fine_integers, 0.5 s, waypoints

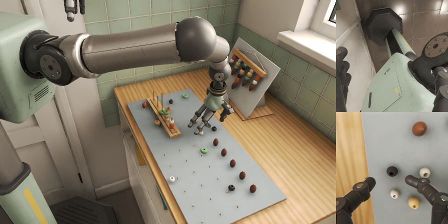R 380 -618 61, 5 -5 -100, -75 66 -7, 45, tips 0 -35 145, 23 102 129, 0 28 146, -23 102 129. L 226 -168 481, -22 3 -98, -82 -55 17, 126, tips 0 76 145, 23 -74 147, 0 -74 147, -23 -74 147. Camera -411 -705 728, 73 27 -63, 35 -94 1
37984,-61800,6120,-12822,28382,-971,4538,0,-3494,14492,2303,10245,12906,0,2815,14599,-2303,10187,12932,22606,-16830,48098,26790,-14532,-3145,12610,0,7574,14486,2303,-7407,14654,0,-7407,14654,-2303,-7407,14654

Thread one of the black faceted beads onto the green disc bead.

38076,-61844,3766,-12833,28450,-963,2806,0,-2437,14453,2303,10243,12906,0,1900,14660,-2303,10292,12898,22651,-16855,48076,26807,-14497,-3150,12610,0,7574,14486,2303,-7408,14653,0,-7407,14653,-2303,-7407,14653
